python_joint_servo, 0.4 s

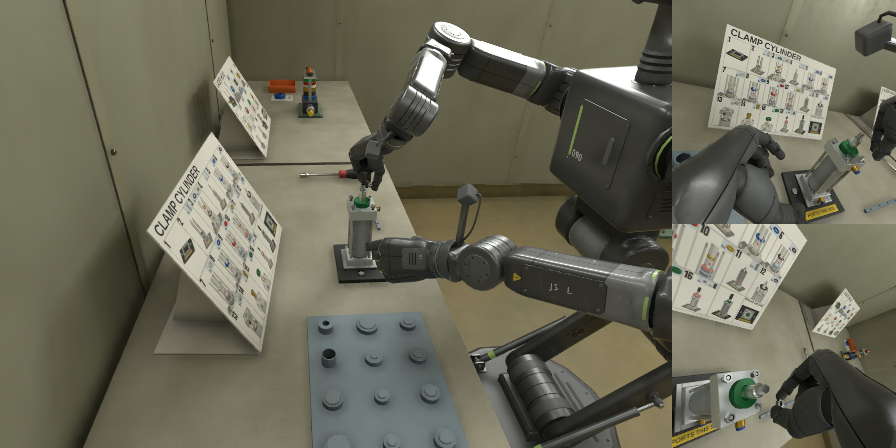R joints 110 7 -108 80 80 -105 107, 523 -72 186, -18 -19 -97, 71 -70 0, 0, tips 15 34 125, 16 56 125, 7 44 69, -10 41 61, -21 40 55. L joints 87 61 -101 109 73 -10 78, 509 115 145, -1 -85 -53, -100 0 0, 40, tips 15 -9 124, 15 -85 125, 7 -44 74, -10 -41 66, -21 -39 60. Torso joints 271. Base. Camera 683 778 614, -9 -85 -53, -100 9 2
right.servo_j([1.927, 0.118, -1.884, 1.388, 1.398, -1.828, 1.859])
right.gripper.move(0.000)
right.move_thumb(0.015, 0.034, 0.125)
right.move_index(0.016, 0.056, 0.125)
right.move_middle(0.007, 0.044, 0.069)
right.move_ring(-0.010, 0.041, 0.061)
right.move_little(-0.021, 0.040, 0.055)
left.servo_j([1.511, 1.058, -1.768, 1.909, 1.271, -0.176, 1.364])
left.gripper.move(0.040)
left.move_thumb(0.015, -0.009, 0.124)
left.move_index(0.015, -0.085, 0.125)
left.move_middle(0.007, -0.044, 0.074)
left.move_ring(-0.010, -0.041, 0.066)
left.move_little(-0.021, -0.039, 0.060)
torso.move(0.271)
base.move(0.000, 0.000, 0.000)

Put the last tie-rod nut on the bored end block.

right.servo_j([1.896, 0.059, -1.883, 1.317, 1.391, -1.832, 1.867])
right.move_thumb(0.016, 0.039, 0.123)
right.move_index(0.017, 0.051, 0.124)
right.move_ring(-0.010, 0.041, 0.062)
right.move_little(-0.021, 0.039, 0.056)
left.servo_j([1.510, 1.057, -1.766, 1.909, 1.269, -0.178, 1.366])
